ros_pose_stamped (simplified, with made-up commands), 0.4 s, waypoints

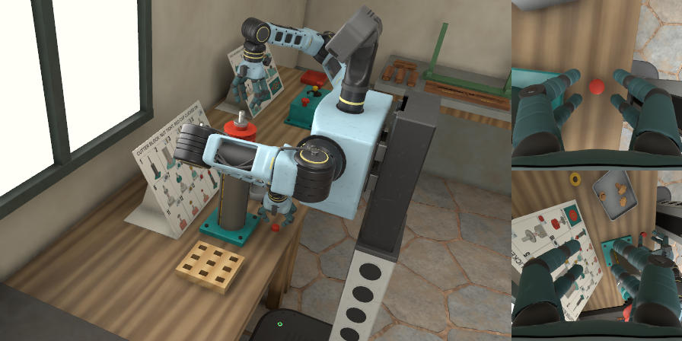R 400 -220 350, 0 1 -100, -97 26 1, 39, tips 18 -27 131, 19 27 131, -19 27 131, -19 -27 131. L 207 -75 53, 4 -42 -91, -99 -11 0, 39, tips 19 27 131, 19 -27 131, -19 -28 131, -19 27 131. Base. Camera -80 1073 954, 26 -80 -53, -92 -37 11
right_pose: {position: {x: 0.3996, y: -0.2200, z: 0.3496}, orientation: {x: -0.609, y: 0.794, z: 0.006, w: 0.002}}
right_gripper: {position: 0.0387}
right_thumb: {thumb_x: 0.0184, thumb_y: -0.0274, thumb_z: 0.1314}
right_index: {index_x: 0.0186, index_y: 0.0275, index_z: 0.1311}
right_middle: {middle_x: -0.0186, middle_y: 0.0272, middle_z: 0.1312}
right_ring: {ring_x: -0.0186, ring_y: -0.0270, ring_z: 0.1311}
left_pose: {position: {x: 0.2068, y: -0.0751, z: 0.0529}, orientation: {x: 0.726, y: -0.653, z: 0.159, w: 0.144}}
left_gripper: {position: 0.0387}
left_thumb: {thumb_x: 0.0188, thumb_y: 0.0274, thumb_z: 0.1311}
left_index: {index_x: 0.0186, index_y: -0.0275, index_z: 0.1308}
left_middle: {middle_x: -0.0186, middle_y: -0.0277, middle_z: 0.1309}
left_ring: {ring_x: -0.0186, ring_y: 0.0271, ring_z: 0.1307}
base: {forward: 0.0000, left: 0.0000, turn_left: 0.000}

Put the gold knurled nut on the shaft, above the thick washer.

right_pose: {position: {x: 0.4232, y: -0.3032, z: 0.1865}, orientation: {x: -0.502, y: 0.865, z: -0.001, w: 0.000}}
right_index: {index_x: 0.0186, index_y: 0.0274, index_z: 0.1315}
right_middle: {middle_x: -0.0186, middle_y: 0.0272, middle_z: 0.1313}
right_ring: {ring_x: -0.0186, ring_y: -0.0277, ring_z: 0.1314}
left_pose: {position: {x: 0.2068, y: -0.0750, z: 0.0528}, orientation: {x: 0.726, y: -0.653, z: 0.159, w: 0.144}}
left_gripper: {position: 0.0389}
left_thumb: {thumb_x: 0.0188, thumb_y: 0.0280, thumb_z: 0.1310}
left_index: {index_x: 0.0186, index_y: -0.0274, index_z: 0.1307}
left_middle: {middle_x: -0.0186, middle_y: -0.0280, middle_z: 0.1312}
left_ring: {ring_x: -0.0186, ring_y: 0.0280, ring_z: 0.1306}
base: {forward: 0.0000, left: 0.0001, turn_left: 0.000}
